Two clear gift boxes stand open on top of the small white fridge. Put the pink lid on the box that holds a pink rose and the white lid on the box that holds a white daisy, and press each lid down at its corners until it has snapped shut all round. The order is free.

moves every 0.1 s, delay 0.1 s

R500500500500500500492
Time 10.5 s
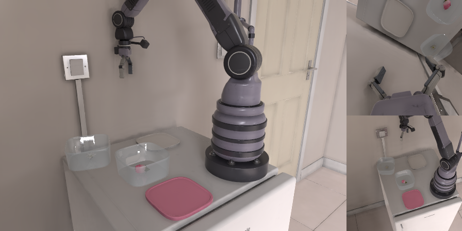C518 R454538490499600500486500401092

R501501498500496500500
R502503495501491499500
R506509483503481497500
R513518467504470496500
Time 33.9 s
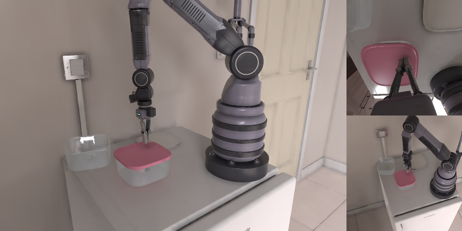C518 R475581443499600500566500575000

R508497520500533504540
R512502528500541505540
R514508532500544505540
R515513535500546505500
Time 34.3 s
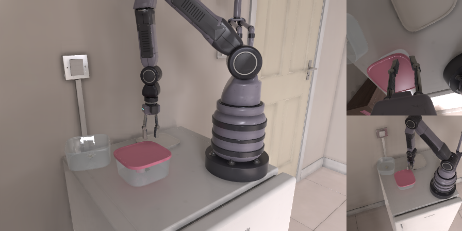C518 R479581452494600502593505535033

R515516536500546505500
R515519535500545506500
R514521533500544505500
R512521527500539504500
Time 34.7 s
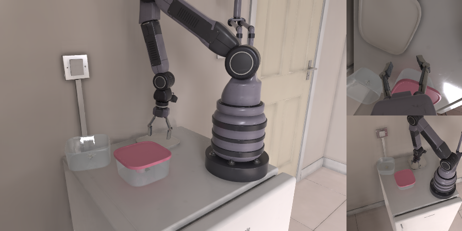C518 R485588467488599507594513470059

R508519520500533504500
R505515512500523503500
R503510506500514501500
R501505502500506500500
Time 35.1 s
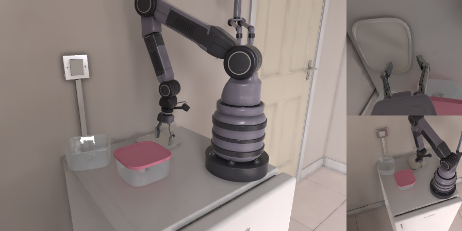C518 R488596475487599512573517434059

hold
hold
R500500499501500500500
hold
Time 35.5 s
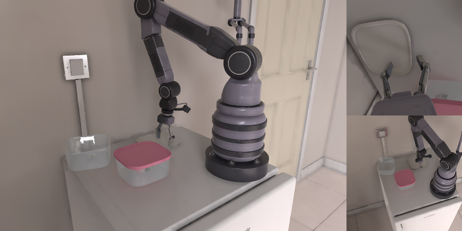C518 R489596475488599512571517431059

R500500500
hold
R499502501
R500504501
R500506501
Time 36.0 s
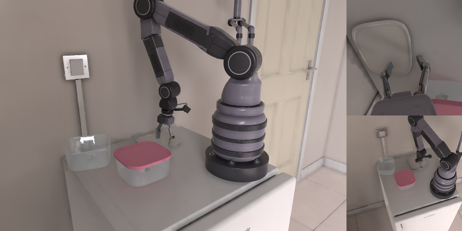C518 R488597475488598513570518431059

R500506500
R500505500
R500505500
R500505500
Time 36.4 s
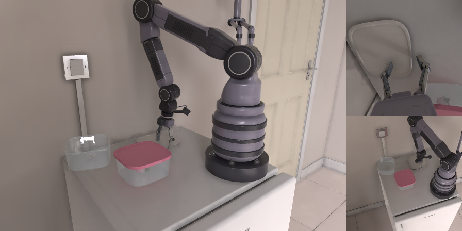C518 R488599476488598513570518431059

R500505500
R500505500
R500505500
R500506500
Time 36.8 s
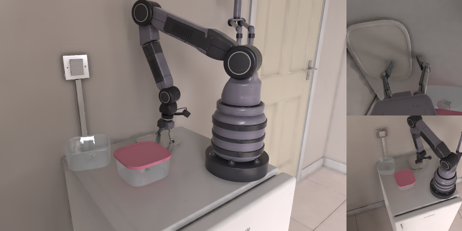C518 R488601476488598513570518431059

R500500500
hold
hold
hold
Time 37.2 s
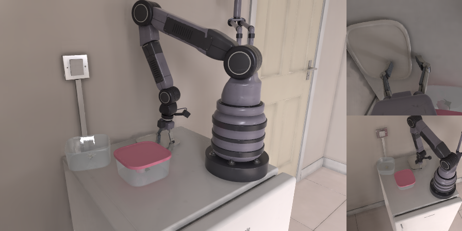C518 R489601475488599512571517431059

hold
R500500500
hold
R499499501
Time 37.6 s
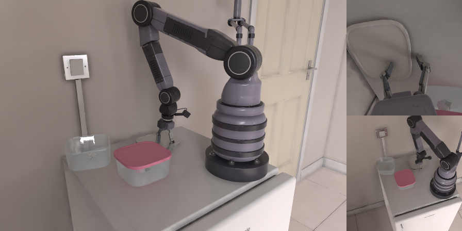C518 R489601476488598513570517431059

R498498502
R496499505
R494500508
R491500513
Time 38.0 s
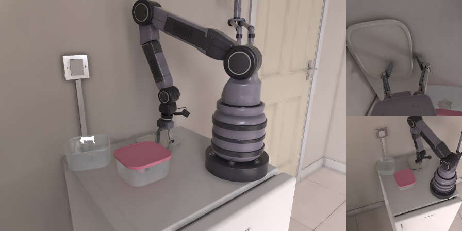C518 R488601477488598513571518431059

R488500516
R487500517
R488500516
R491500512
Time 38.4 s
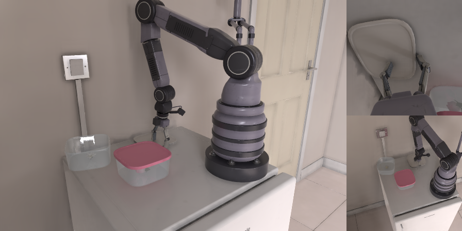C518 R483601483488598513570518431059

R494500507
hold
R499500501
hold
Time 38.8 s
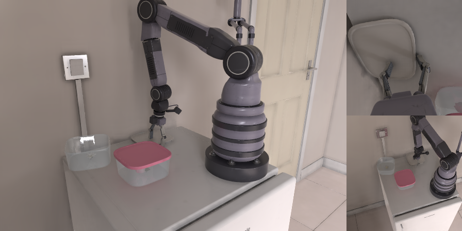C518 R480601486488598513571517431059

hold
R500500501
R499500502
R497500504499500501500
R497500504
R497500504500500500500
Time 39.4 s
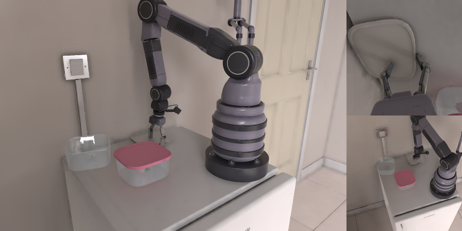C518 R480601487487598512570518431059

R496500504
R496500504
R500500500
hold
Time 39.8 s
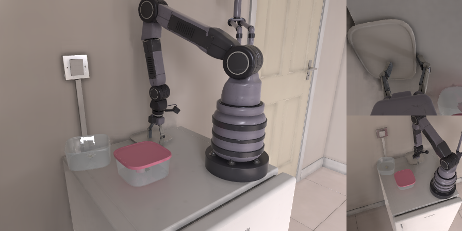C518 R479601488488599512570517431061

hold
hold
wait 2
R499499500
R498498501502500498500
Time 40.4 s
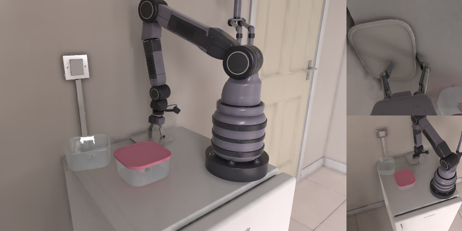C518 R479601488488598512570517431060

R497495501506499495500
R497492501510498492500
R496490501513497490500
R496490500516495489500
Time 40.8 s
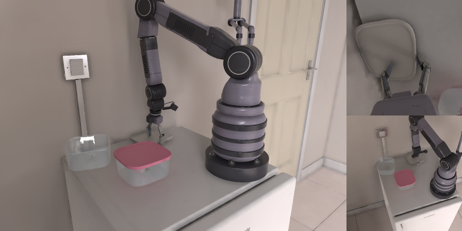C518 R479599488496598521573517434061

R496492500518494490500
R496493500520493492500
R496495500521494493500
R497497500522496494500
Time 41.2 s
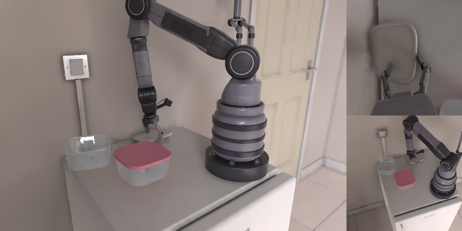C518 R478595487506589545580522445062

R498498501521501498500
R499499502519506502500
R499498504515511505500
R500498504513514508500
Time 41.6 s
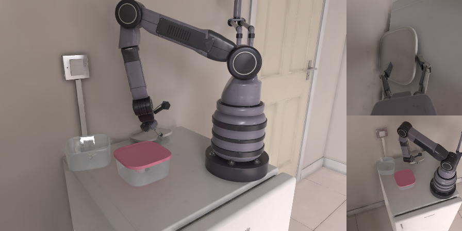C518 R478595486512574566578534448061

R501497505512516509500
R501497505512517509500
R502496504512518508500
R503496501512517506500
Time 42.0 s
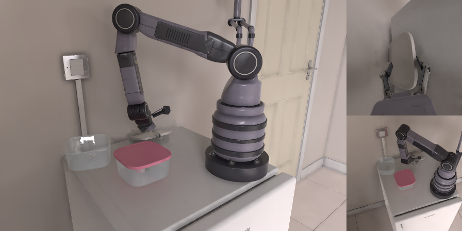C518 R478593488521564574559552438059

R502498500508511504500
hold
R500500500
hold
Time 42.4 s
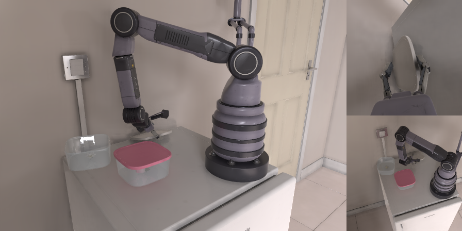C518 R479592488528558576548560436059

R500499500500500500481
R500497500501499502500
R499493500502497506500
R498491502501492511500
R498489504498488515500
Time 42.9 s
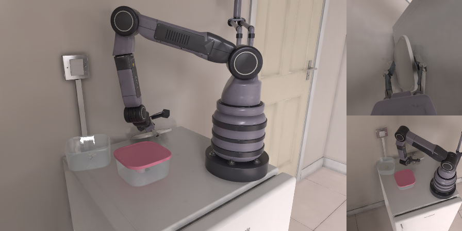C518 R479591488524558578547563438044

R499490504497486517500
R500491503498486517460
R500493502500490513500
R499494501502494509500
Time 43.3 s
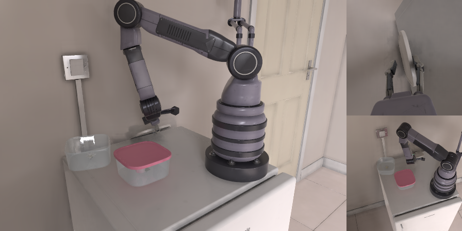C518 R479587489496562578542572445039

R498496501502497506500
R499496501502498503500
R500489497502498502500
R500479491501496502500
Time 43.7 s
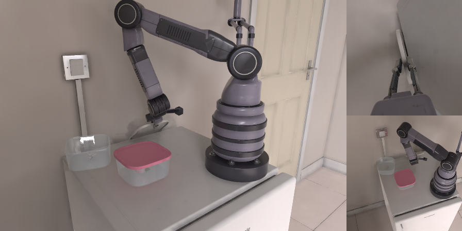C518 R478585490485559579538577449009

R493469481500493503500
R485464471500490504500
R476466464500487504500
R470471462500483503500
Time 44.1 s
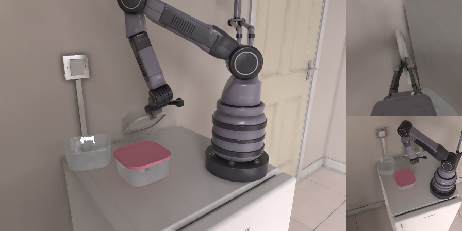C518 R475573482474558577539579454008

R465477461499477502500
R462481462499471501500
R460486465500466501500
R460491469500463501500
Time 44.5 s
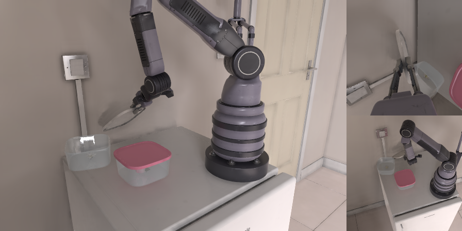C518 R461562466450557565550580467008

R464496476501463502500
R468501483502464504500
R475505490502469504500
R481508495502475504500
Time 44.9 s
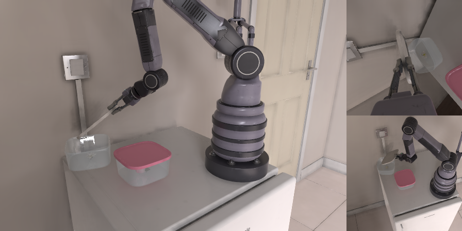C518 R446560455422554532557582498008

R489508498502483504500
R495507499501490503500
R498505500500495501500
hold
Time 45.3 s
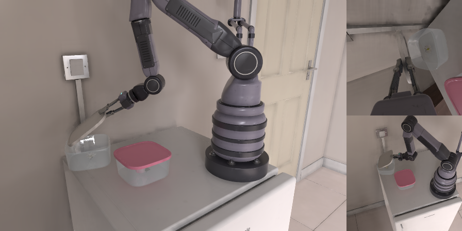C518 R441563453414549511551585515008

hold
hold
R499503500501500501500
R498506499501501502500
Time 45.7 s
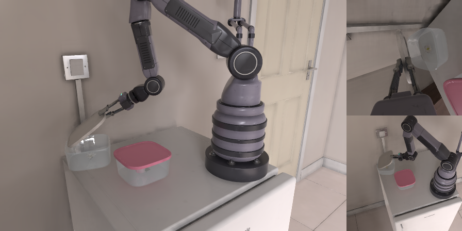C518 R440563454413549510550585516008

R499508499500501502500
R500508500
R500506500
R500505500
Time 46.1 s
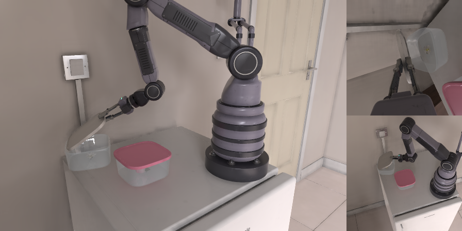C518 R440567453413547511548586516008

R500504500
R500503500500500500522
hold
hold
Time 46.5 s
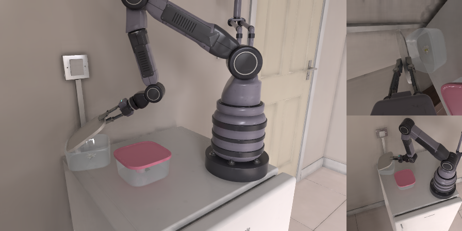C518 R440568453412547511548586516012

hold
hold
hold
hold
R502505501
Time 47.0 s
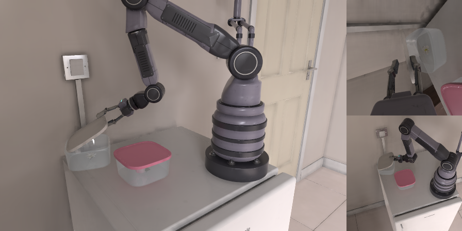C518 R440568453413547511548586516030

R505511502
R506514502
R506514502
R506514502
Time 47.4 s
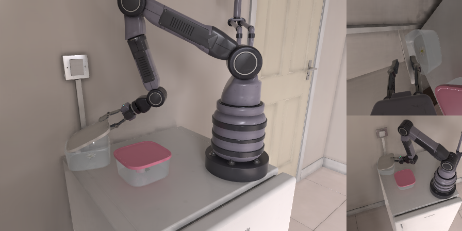C518 R442572454413547511549586516030

R506514502
R505514501
R505513501
R505512502
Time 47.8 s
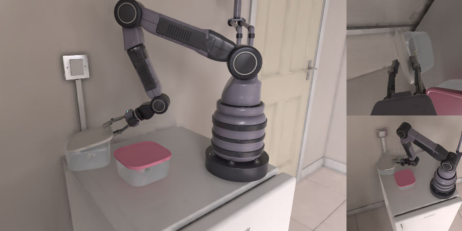C518 R444578455413547511548586516030

R504511502
R503510501
R502509500
R501508500
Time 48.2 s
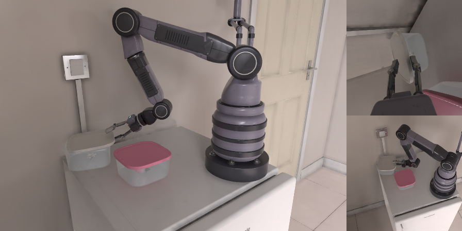C518 R446583455413547511548586516030

R500507500
R500506500
R500506500
R502504501
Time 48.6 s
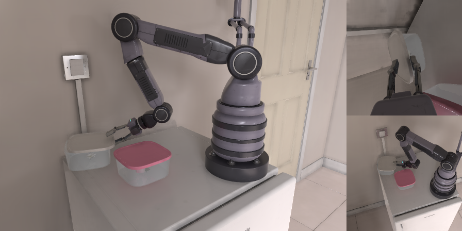C518 R446586455413547511548586516030

R505502502
R510500503
R514499504500500499500
R514498505497502491500
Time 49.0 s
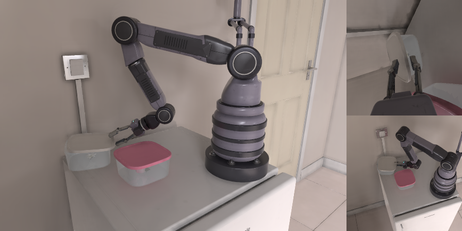C518 R449586456413547511549586516030

R511498505494504482500
R508497505492506477500
R506498504491507476470
R504498504491507476500
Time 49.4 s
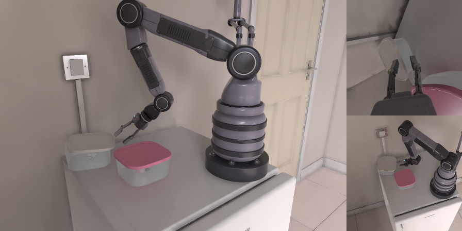C518 R453586458428569511570572505030

R503498503492508476500
R502498503492509476500
R501499502492509476500
R499500502493509475500
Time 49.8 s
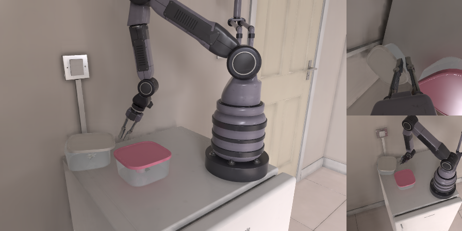C518 R454585460456590507589544488003

R499500502494510475500
R498500501494509477500
R497500500495507481500
R498501499497505486500
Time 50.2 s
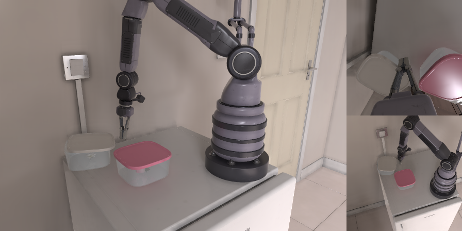C518 R453585460489599502596511473000

R499502499498503491500
hold
R500500500
hold
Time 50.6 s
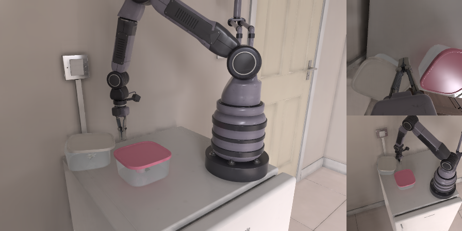C518 R452585460500600500595500469000

hold
R494501498
R490502495
R491502495
R495501498
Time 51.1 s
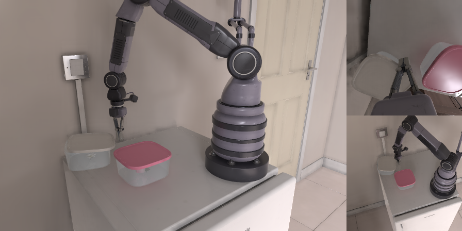C518 R450585459500600500595500470000

R496500499
R496500499
R496500499
R497500499
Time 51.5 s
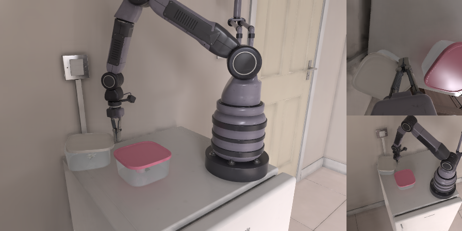C518 R448586458500600500595500469000

R497500499
R497500499
hold
R499500500
